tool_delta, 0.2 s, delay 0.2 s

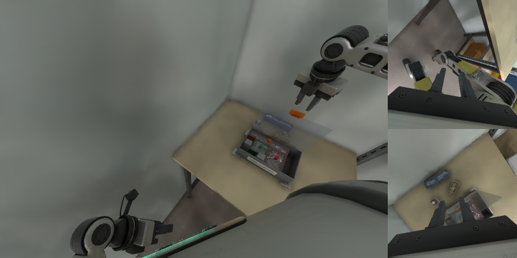R 411 311 379, 24 96 10, 48 -3 -88, 32. L -95 524 22, 56 82 9, 83 -55 -12, 32. Base. Head -18 50. Camera 1340, 0 77 64, 100 0 0

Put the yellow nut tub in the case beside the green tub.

R499506547502480473500
